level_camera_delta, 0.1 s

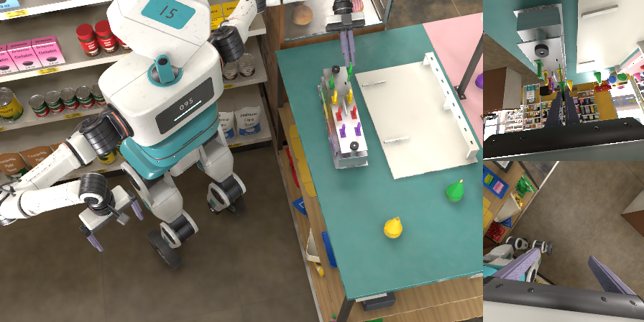R -427 1440 625, 0 100 0, -75 0 -67, 128. L 287 1517 1264, 10 49 -86, 99 0 11, 7. Base. Camera 1728, -5 86 50, 100 6 0

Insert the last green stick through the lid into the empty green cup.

R500500500 L495511505501501500493 B500500500
